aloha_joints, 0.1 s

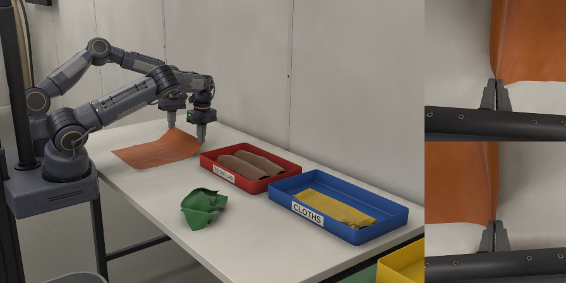R joints 3 66 35 55 -51 80 -58, 614 -100 861, -6 0 -100, 100 1 -6, 3. L joints 0 61 17 58 -35 74 -66, 612 138 861, -7 0 -100, -100 -1 7, 3. Torso joints 482. Base. Camera -366 -1703 1504, 51 79 -33, 84 -55 -2
[-0.002, 1.058, 0.293, 1.010, -0.617, 1.289, -1.150, 0.02, 0.061, 1.157, 0.614, 0.968, -0.897, 1.400, -1.007, 0.02, 0.482, 0.000, 0.000, 0.000]

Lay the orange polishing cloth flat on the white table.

[0.000, 0.986, 0.291, 1.125, -0.634, 1.197, -1.108, 0.03, 0.082, 1.092, 0.617, 1.085, -0.915, 1.319, -0.955, 0.03, 0.482, 0.000, 0.000, 0.000]
